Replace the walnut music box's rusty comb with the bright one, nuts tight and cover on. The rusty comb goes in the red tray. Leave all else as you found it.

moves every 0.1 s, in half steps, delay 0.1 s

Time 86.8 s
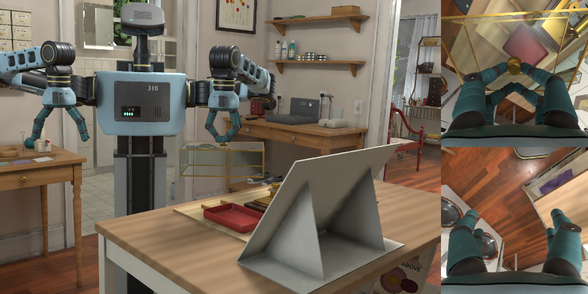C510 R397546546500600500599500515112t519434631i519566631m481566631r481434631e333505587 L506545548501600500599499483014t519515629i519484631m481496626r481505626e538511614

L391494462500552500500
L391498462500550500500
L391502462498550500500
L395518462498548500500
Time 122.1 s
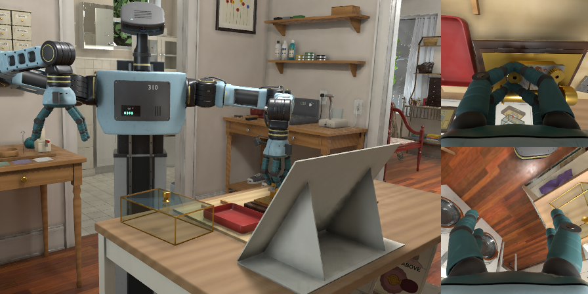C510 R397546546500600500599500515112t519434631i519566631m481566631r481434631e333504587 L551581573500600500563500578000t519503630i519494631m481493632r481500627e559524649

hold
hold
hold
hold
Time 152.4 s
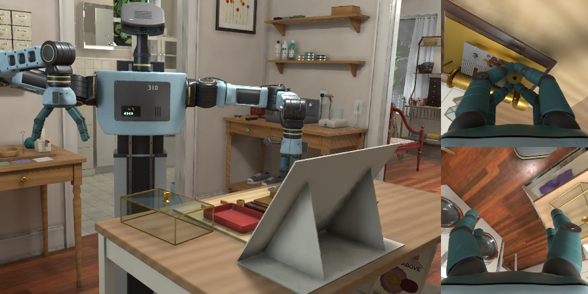C510 R397546546500600500599500515112t519434631i519566631m481566631r481434631e333504588 L563582586500600500535500594000t519505630i519494630m481495630r481505630e560523662

L498496502500630498500
L498498502500642500500t500504501m500495501r500506501
L498498502500646500500
L498500500500648500500
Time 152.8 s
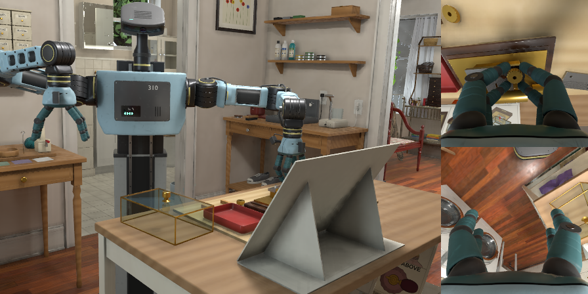C510 R397546546500600500599500515112t519434631i519566631m481566631r481434631e333504588 L563582586500600500589500546014t519515631i519485631m481485631r481515631e560523663

Re502500500 L498498500500648500500e500494498
L498498502500646498500
L498498502500646498500
L498498502500646498500
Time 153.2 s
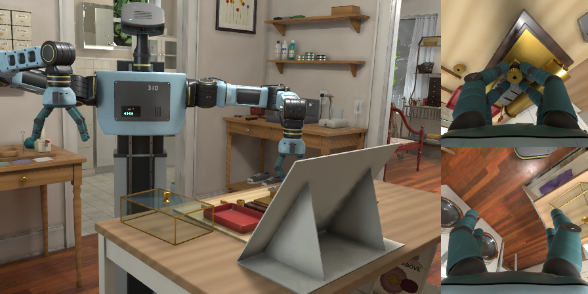C510 R397546546500600500599500515112t519434631i519566631m481566631r481434631e333504588 L563582586500600500597500477015t519516631i519485631m481485631r481516631e560523662

L498498502500648500500
L498498500500648500500
L498498502500646500500
L498500502500646498500
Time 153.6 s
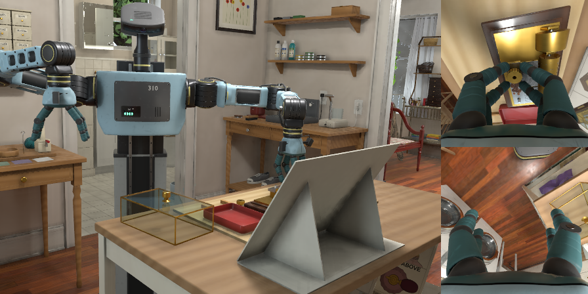C510 R397546546500600500599500515112t519434631i519566631m481566631r481434631e333504588 L563581586500600500550500413015t519516631i519485631m481485631r481516631e560523663

L498498502500646498500
L498498502500648498500
L498498500500648500500
L498498502500648500500
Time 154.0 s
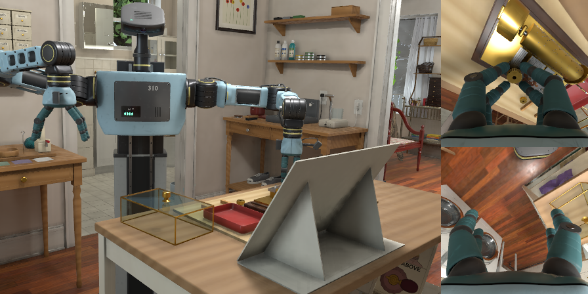C510 R397546546500600500599500515112t519434631i519566631m481566631r481434631e333504588 L563582586500600500471500404015t519516631i519485631m481485631r481516631e560523663

L498498502500646500500
L498498502500646500500
L498500502500646498500
L500500502500646498500e502496498
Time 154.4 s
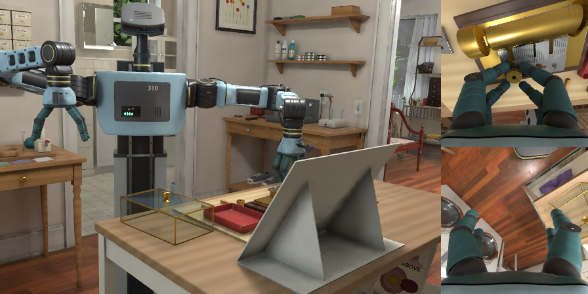C510 R397546546500600500599500515112t519434631i519566631m481566631r481434631e333504588 L563581586500600500407500464015t519516631i519485631m481485631r481516631e560523663

Re502504498 L500498502500646500500
L500498500500646500500
L498498500500648500500
L498498500500648500500
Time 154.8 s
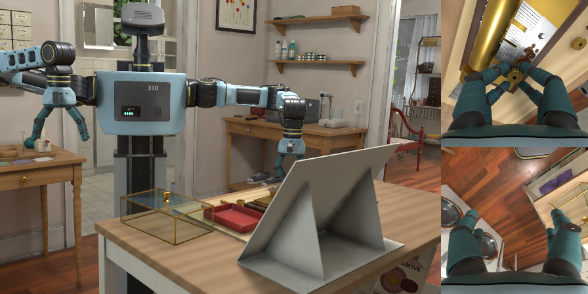C510 R397546546500600500599500515112t519434631i519566631m481566631r481434631e333504588 L563582586500600500410500543015t519516631i519485631m481485631r481516631e560523663

L498498502500648500500e501496496
L498498502500640500500
L498498502500602498500
hold
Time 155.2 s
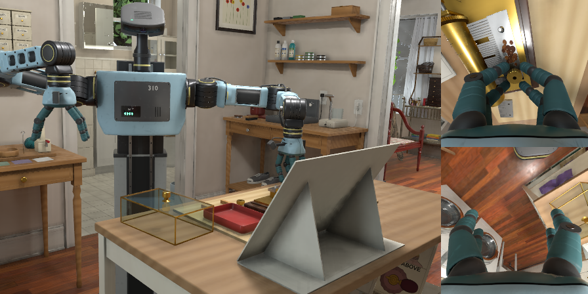C510 R397546546500600500599500515112t519434631i519566631m481566631r481434631e333504588 L563581586500600500460500592015t519516631i519485631m481485631r481516631e560523663

hold
L498500502500506500500
hold
hold
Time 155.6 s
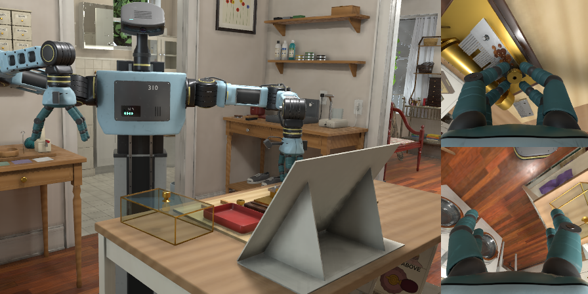C510 R397546546500600500599500515112t519434631i519566631m481566631r481434631e333504588 L563582586500600499484501599015t519516631i519485631m481485631r481516631e560523663

hold
L498498500t500494500i500505500m500505500r500495500
hold
Lt500494500i500505500m500505500
Lt500494500i500505500m500505500r500495500
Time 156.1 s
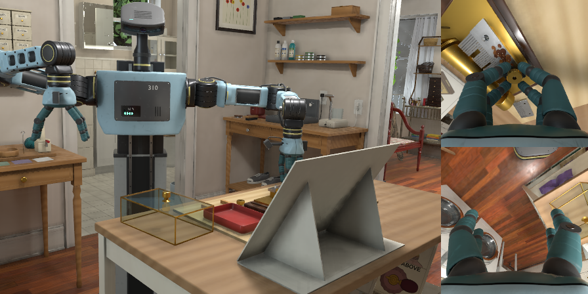C510 R397546546500600500599500515112t519434631i519566631m481566631r481434631e333504588 L563582586500600500484500599006t519511631i519488631m481488631r481512631e560523663

Lt500494500i500505500m500505500r500495500
Li500505500m500505500r500495500
L498498502500492500500i500505500m500504500r500495500
L498498502500478500500t500492496i500511495m500510495r500490495
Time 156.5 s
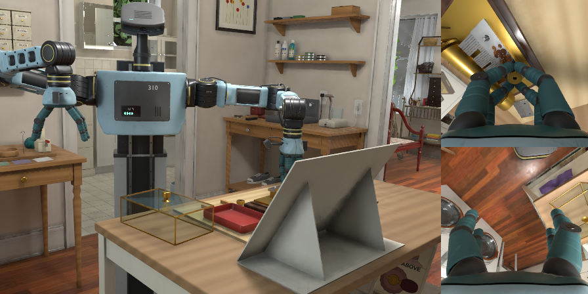C510 R397546546500600500599500515112t519434631i519566631m481566631r481434631e333504588 L563582586500600500484500599000t519506632i519492631m481493631r481508631e560523663

L498498502500448500500t500484491i500522487m500522488r500479488
L498498502500410500500t500482490i500526484m500525485r500475485
L498498500500380500500t500475485i500533476m500533476r500468477
L498498500500362500500t500473482i500537471m500536471r500465472
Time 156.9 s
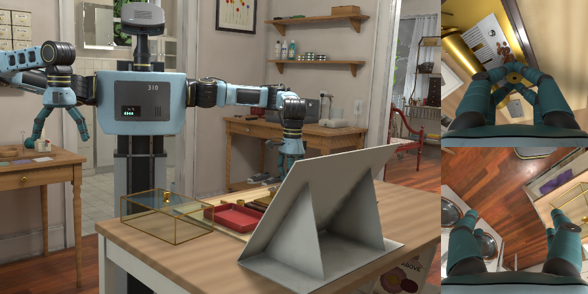C510 R397546546500600500599500515112t519434631i519566631m481566631r481434631e333504588 L563582586500600500461500592000t519504631i519494631m481495631r481505630e560523663

L498498502500356500500t499470478i500540465m500540465r500462467
L496498503498352500500t499468475i500543459m500542459r500459461
L496498503498352500500t499466471i500545453m500545453r500457455
L496498503498352500500t500467472
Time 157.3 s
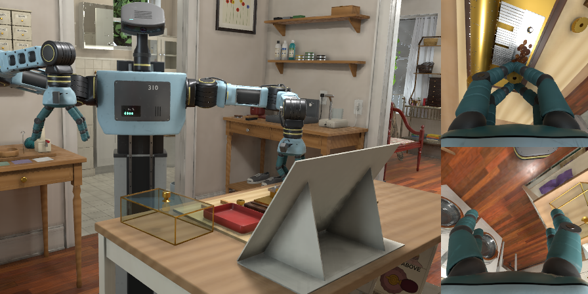C510 R397546546500600500599500515112t519434631i519566631m481566631r481434631e333504588 L563582586500600500404500529000t519503630i519494631m481495631r481504630e560523663

L498498500500354500500
L498498500500354500500t500468473
Re502500500 L498498500500354500500t499468473e499494496
L498498500500352500500
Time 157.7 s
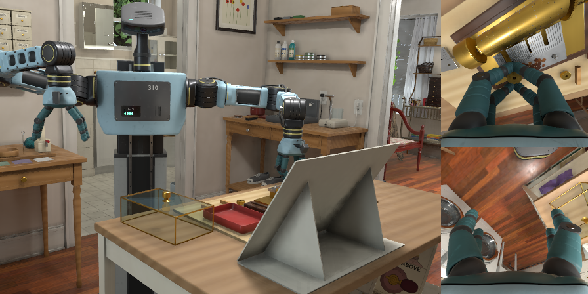C510 R397546547500600500599500515112t519434631i519566631m481566631r481434631e333504588 L563582586500600500413500451000t519503630i519494631m481495631r481504630e560523662

L498498500500352500500
L498498502500352500500
L498498500500352500500
L498498502498352500500
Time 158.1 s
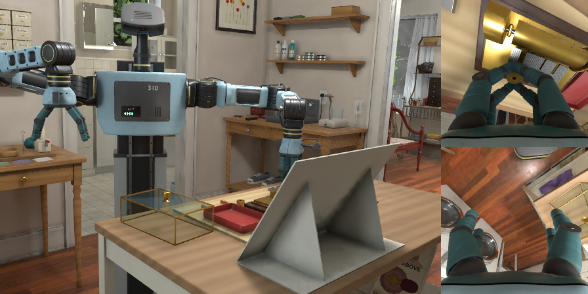C510 R397546546500600500599500515112t519434631i519566631m481566631r481434631e333504588 L563582586500600500467500406000t519503630i519494631m481495631r481504630e560523662

L496498501500354500500
L496498503500354500500
L498498500500354500500
L498498500500352500500
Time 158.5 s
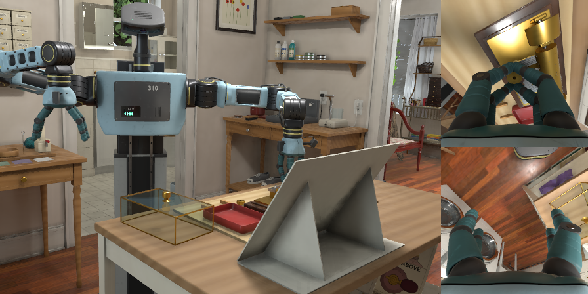C510 R397546546500600500599500515112t519434631i519566631m481566631r481434631e333504588 L563582586500600500554500416000t519503630i519494631m481495631r481504630e560523663

L498498500500352500500
L498498500500352500500
L498498500500352500500
L498498500500354500500
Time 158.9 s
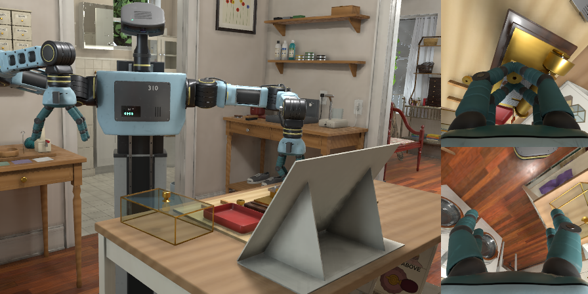C510 R397546547500600500599500515112t519434631i519566631m481566631r481434631e333504588 L563582586500600500596500472000t519503630i519494631m481495631r481504630e560523662

L498498500498354500500
L498498500498354500500e502496500
L498498502498352500500
L498498502500352500500
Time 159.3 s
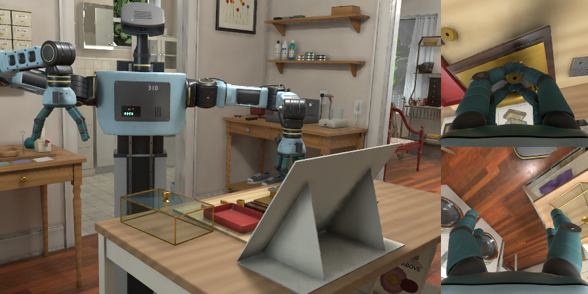C510 R397546547500600500599500515112t519434631i519566631m481566631r481434631e333504588 L563582586500600500581500559000t519503630i519494631m481495631r481504630e560523663

L498498502500376502500
L498498500500420500500
hold
Lt500469476i500544457m500543458r500459460
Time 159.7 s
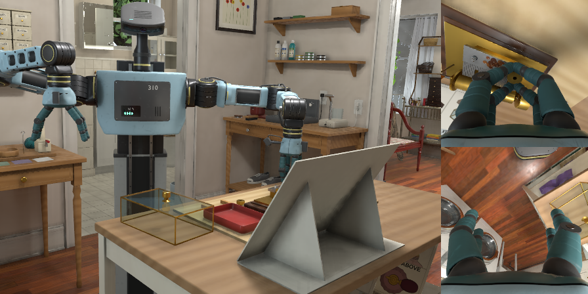C510 R397546546500600500599500515112t519434631i519566631m481566631r481434631e333504588 L563582586500600500531500595000t519503630i519494631m481495631r481504630e560523662

Lt500473481i500540466m500539467r500463469
Lt500476484i500537471m500536471r500466473
L498498502500502500500
L498498502500516500500t499484489i500528480m500527481r500475482
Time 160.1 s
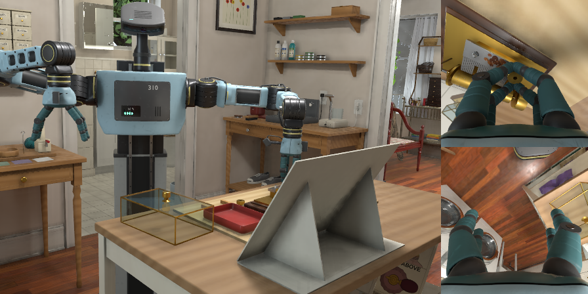C510 R397546546500600500599500515112t519434631i519566631m481566631r481434631e333504588 L563582585501600500528500596000t519503630i519494631m481495631r481504630e560523662

L498498502500536500500t499499497i500508494m500507494r500494495
L498498502500572500500t499511501i500492500m500492500r500509501
L498496502500606500500t500511501i500490501m500490501r500510501
L498496502500630500500
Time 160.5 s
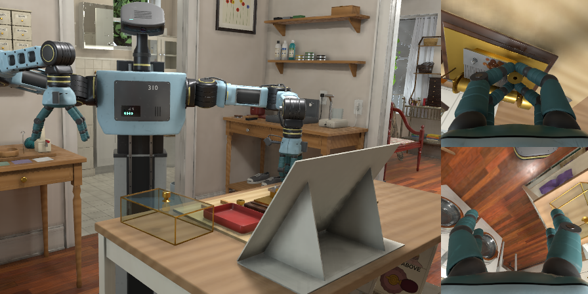C510 R397546546500600500599500515112t519434631i519566631m481566631r481434631e333504588 L563581586500600500550500587002t518510630i519492630m481492630r481508630e560523662

L498498502500642500500
L498498502500646500500i500498500
L498498502500648498500
L498498502500648498500
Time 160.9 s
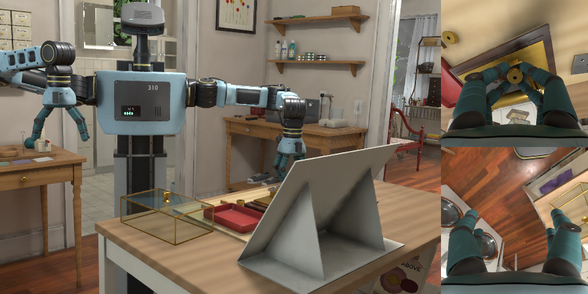C510 R397546546500600500599500515112t519434631i519566631m481566631r481434631e333504588 L563581586500600500599500517014t519516631i519485631m481485631r481515631e560523663

L498500502500646498500
Re502500500 L498500502502646498500e499494496
L498498500500646500500
L498498500500648500500
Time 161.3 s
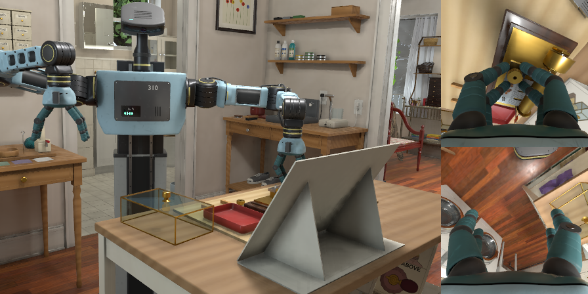C510 R397546546500600500599500515112t519434631i519566631m481566631r481434631e333504588 L563582586500600500586500449015t519516631i519485631m481485631r481515631e560523663

L498498502500648500500
L498498502500648498500
L498498502500646498500
L498498502500646498500
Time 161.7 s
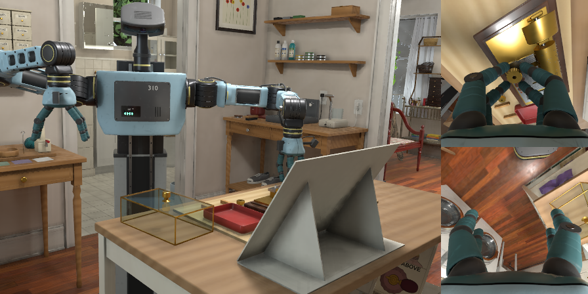C510 R397546546500600500599500515112t519434631i519566631m481566631r481434631e333504588 L563581586500600500521500402015t519516631i519485631m481485631r481515631e560523663

L498498502500646500500
L498498502500648500500
L498498502500648500500
L498500502500646500500
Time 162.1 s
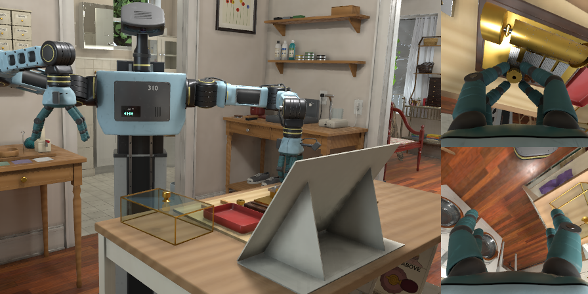C510 R397546546500600500599500515112t519434631i519566631m481566631r481434631e333504588 L563581586500600500436500424015t519516631i519485631m481485631r481515631e560523663

L498500500500646498500
L498498500500646498500
L498498500500648500500
L500498502500648500500
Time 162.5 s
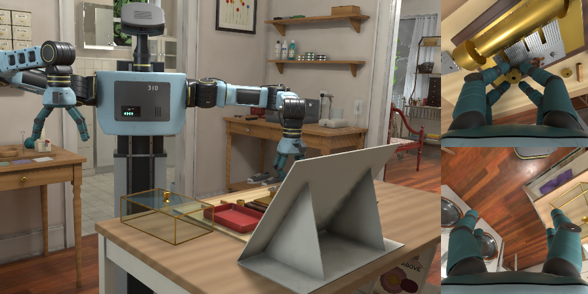C510 R397546546500600500599500515112t519434631i519566631m481566631r481434631e333504588 L563581586500600500400500494015t519516631i519485631m481485631r481515631e560523662

L500498502500648500500
L500498502500646500500e502496498
Re500508498 L498498502500646500500
L498498502500646500500
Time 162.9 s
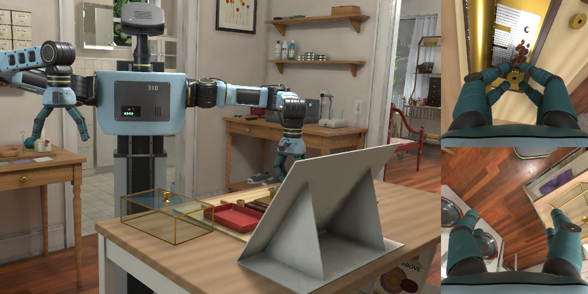C510 R397546546500600500599500515112t519434631i519566631m481566631r481434631e333504588 L563581586500600500427500569015t519516631i519485631m481485631r481515631e560523663

L498500502500640498500
L498498502500602498500
L498498502500558500500
hold
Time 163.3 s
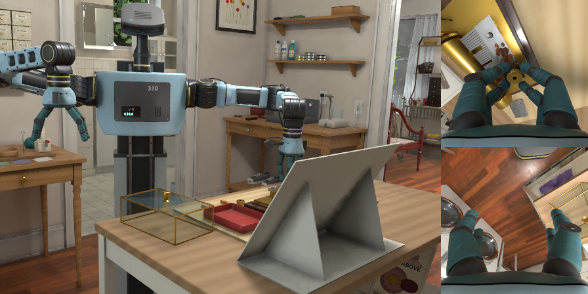C510 R397546546500600500599500515112t519434631i519566631m481566631r481434631e333504587 L563581586500600499478501598015t519516631i519485631m481485631r481515631e560523663

hold
hold
hold
Lt500496500i500505500m500505500r500495500
hold
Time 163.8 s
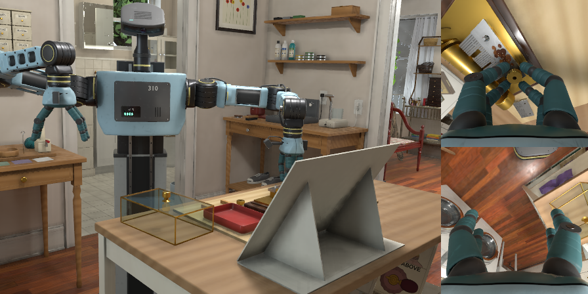C510 R397546546500600500599500515112t519434631i519566631m481566631r481434631e333505587 L563581586500600500484500599013t519515631i519485631m481486631r481514631e560523663

Lt500496500i500505500m500506500
Lt500496500i500505500m500506500r500495500
Lt500496500i500505500m500506500r500495500
Lt500496500i500505500m500505500r500495500
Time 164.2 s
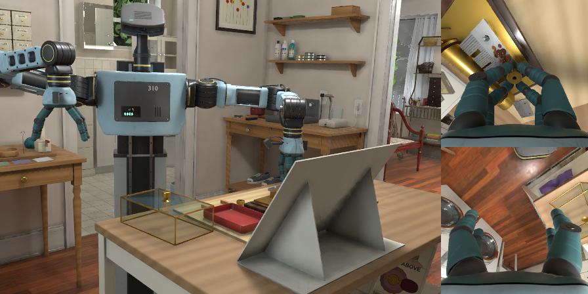C510 R397546546500600500599500515112t519434631i519566631m481566631r481434631e333504587 L563581586500600500484500599001t519509631i519492631m481493631r481508631e560523663

L498500500t500496500i500504500r500496500
Lt500499500i500501500m500503499r500498500
L498500500500492498500t500490495i500516492m500518491r500484492
L498498502500478500500t500485492i500523486m500524485r500476486
L498498502500448500500t500483490i500527483m500528482r500472482e502494498
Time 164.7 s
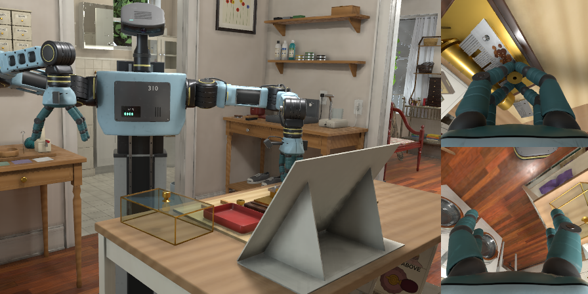C510 R397546546500600500599500515112t519434631i519566631m481566631r481434631e333504587 L563581586500600500483500599000t519507631i519494631m481495632r481507632e560523662

L498498502500410500500t500482489i500528481m500527481r500473481
L498498502500380500500t499473480i500539464m500540463r500460463
L496498503500362500500t499471477i500541458m500542456r500457457
L496498501500356500500t499470476i500543455m500543453r500456454
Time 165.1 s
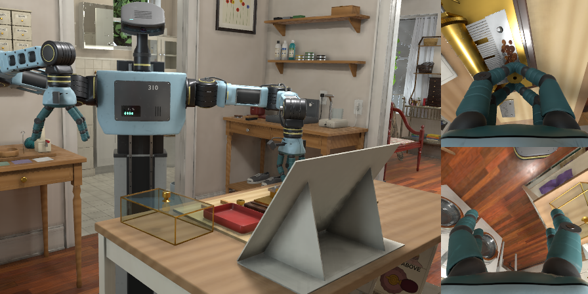C510 R397546546500600500599500515112t519434631i519566631m481566631r481434631e333504587 L563581586500600500446500584000t519504629i519497630m481497630r481504630e560523662

L498498500500354500500
L498498500498352500500
L498498500498352500500i500543454
L496498501498352500500m500543454
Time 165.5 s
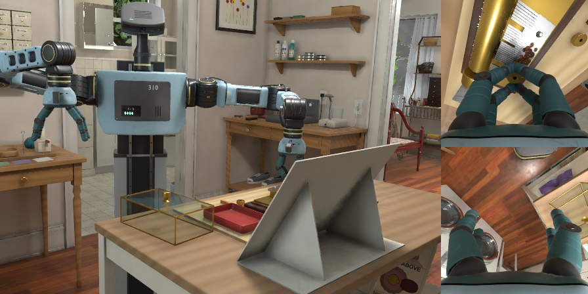C510 R397546547500600500599500515112t519434631i519566631m481566631r481434631e333504587 L563581586500600500400500510000t519504629i519496631m481498630r481503630e560523662

L498498500500352500500
L498498500500352500500
L498498500500354500500t500473479
L498498500500354500500t500473480i500544453m500544453
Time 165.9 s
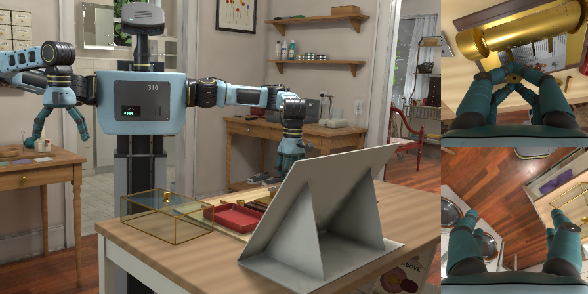C510 R397546546500600500599500515112t519434631i519566631m481566631r481434631e333504587 L563581586500600500425500434000t519501627i519496631m481497631r481504630e560523662

L498498502500354500500
Re502502500 L498498502500352500500e500494498
L498498502500352500500
L498498502500352500500i500545452
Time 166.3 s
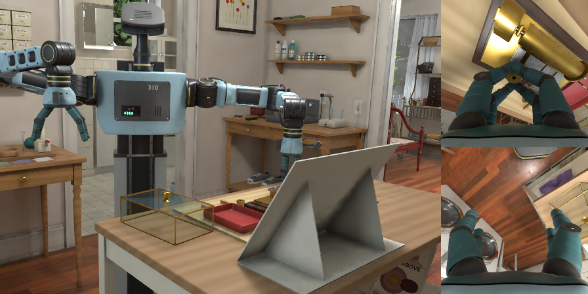C510 R397546546500600500599500515112t519434631i519566631m481566631r481434631e333504587 L563581586500600500496500400000t519501627i519495631m481497631r481504631e560523662

L498498502500352500500
L498500500500352500500i500545451m500545452
L498500500500354500500
L496500501500354500500
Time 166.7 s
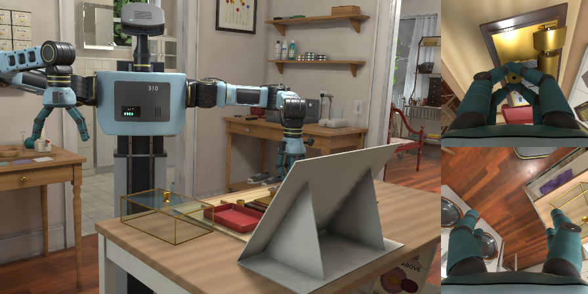C510 R397546546500600500599500515112t519434631i519566631m481566631r481434631e333504587 L563581586500600500570500429000t519501627i519494632m481496631r481505631e560523662

L496498501500354500500
L496498501500352500500
L498498500500352500500
L498498500500352500500
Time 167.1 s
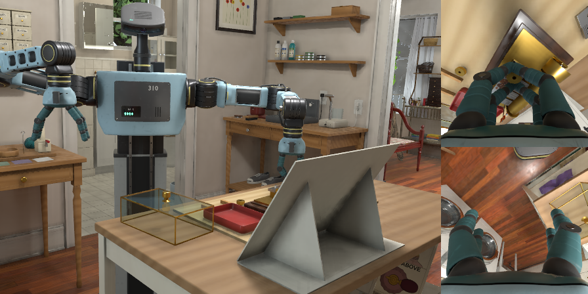C510 R397546547500600500599500515112t519434631i519566631m481566631r481434631e333504587 L563581586500600500600500492000t519501627i519494632m481496631r481505631e560523662

L498498500498352500500
L498500500498352500500
L498500500498354500500
L498498500500378502500
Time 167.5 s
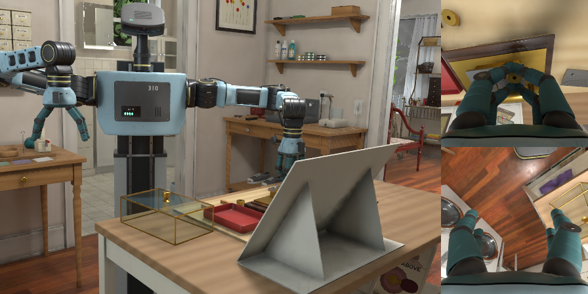C510 R397546547500600500599500515112t519434631i519566631m481566631r481434631e333504587 L563581586501600500567500574000t519501627i519494632m481497631r481503630e560523663

L498498500500420502500
hold
hold
hold
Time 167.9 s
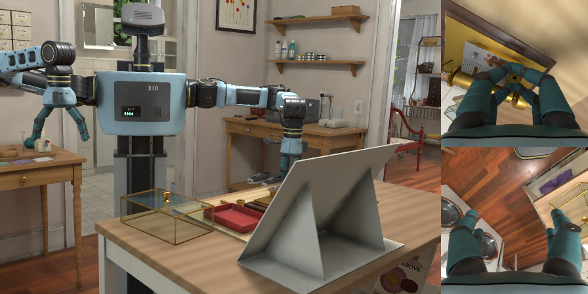C510 R397546547500600500599500515112t519434631i519566631m481566631r481434631e333504587 L563581586500600500529500596000t519501627i519494632m481498631r481503630e560524662

hold
L498498500500516498500t499474480i500546452m500544453r500458456
L498498500500538498500t499482488i500538467m500536468r500466470
L498498500500574500500t499499499i500514489m500512490r500489491
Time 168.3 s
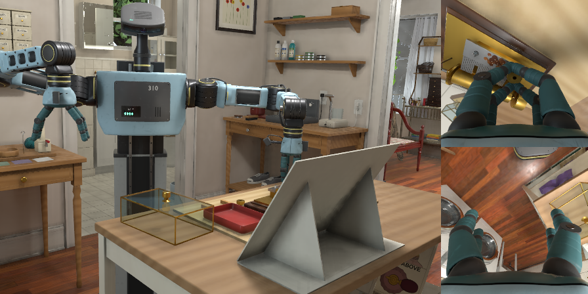C510 R397546547500600500599500515112t519434631i519566631m481566631r481434631e333504587 L563581586500600500529500596000t519501627i519494632m481497631r481503630e560523662

L498498500500608500500t500513504i500493498m500491499r500509500
L498498502500630500500t500514504i500491499m500488500r500511501
L498498502500640498500
L499498504500644498500t500507502
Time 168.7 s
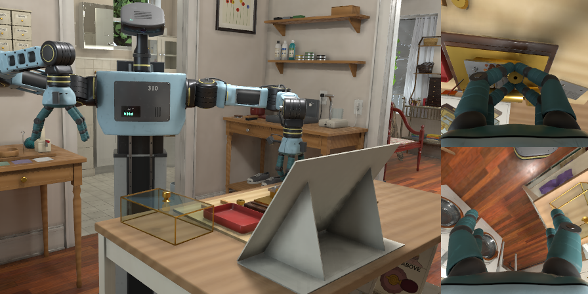C510 R397546546500600500599500515112t519434631i519566631m481566631r481434631e333504587 L563581585500600500577500563008t519512630i519488630m481489630r481512630e560524662

L498498502500644500500t500502501
L498498502500644500500
L498498500500644500500
L498498502500646498500
